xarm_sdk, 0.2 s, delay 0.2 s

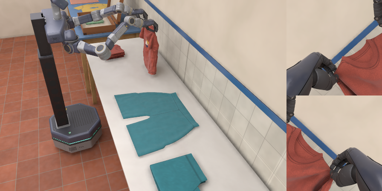R 707 -320 432, 53 -1 -85, 84 11 53, 0, tips 16 44 121, 21 58 124, 4 57 124, -13 55 122, -28 57 109. L 719 -108 432, 53 -4 -85, -83 19 -53, 0, tips 16 -45 122, 21 -58 125, 4 -55 124, -12 -52 121, -27 -54 109. Base. Camera -66 -1987 1226, 30 73 -62, 93 -37 1
right.set_servo_cartesian([707.3, -319.6, 432.1, 147.9, 3.7, 95.0])
right.set_gripper_position(0)
right.move_thumb(15.8, 44.3, 121.1)
right.move_index(21.0, 58.4, 124.4)
right.move_middle(3.9, 57.1, 123.5)
right.move_ring(-12.8, 55.0, 121.7)
right.move_little(-27.6, 56.8, 109.3)
left.set_servo_cartesian([718.9, -108.1, 432.0, -148.1, 3.9, -100.7])
left.set_gripper_position(0)
left.move_thumb(15.5, -44.7, 121.9)
left.move_index(20.9, -57.9, 125.4)
left.move_middle(3.7, -55.0, 124.2)
left.move_ring(-12.5, -52.2, 121.5)
left.move_little(-27.1, -53.9, 109.1)
base.move(0.0, 0.0, 0.0)

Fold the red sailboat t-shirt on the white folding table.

right.set_servo_cartesian([687.1, -317.8, 419.4, 150.3, 4.2, 96.5])
right.move_thumb(16.2, 51.6, 118.1)
right.move_index(20.3, 52.9, 122.5)
right.move_middle(4.0, 55.7, 122.9)
right.move_ring(-12.8, 54.9, 121.7)
right.move_little(-27.5, 56.8, 109.3)
left.set_servo_cartesian([698.8, -107.1, 419.8, -150.4, 4.0, -102.3])
left.set_gripper_position(4)
left.move_thumb(16.5, -54.2, 117.9)
left.move_index(20.3, -48.7, 122.2)
left.move_middle(3.8, -52.9, 123.2)
left.move_ring(-12.5, -53.0, 121.5)
left.move_little(-27.0, -53.9, 109.1)
base.move(-0.1, 0.0, 0.0)
